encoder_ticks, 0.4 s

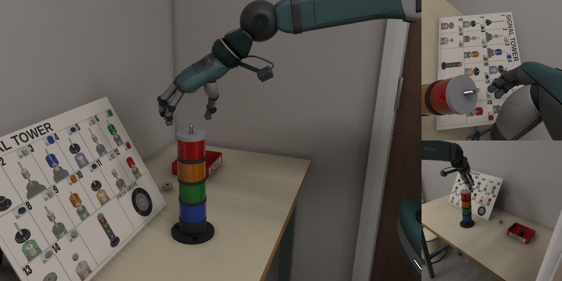R joints -2 5 95 35 -34, 623 13 259, 22 -33 -92, 88 48 4, 72, tips 15 3 124, 24 90 126, 6 90 125. Torso joints 480. Camera 483 840 506, 11 -93 -34, -99 -11 0
2026,2108,3129,2443,1658,72,15,3,124,24,90,126,6,90,125,480

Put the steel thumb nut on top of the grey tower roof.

2100,2191,3067,2452,1791,72,15,3,124,23,91,125,6,91,125,480
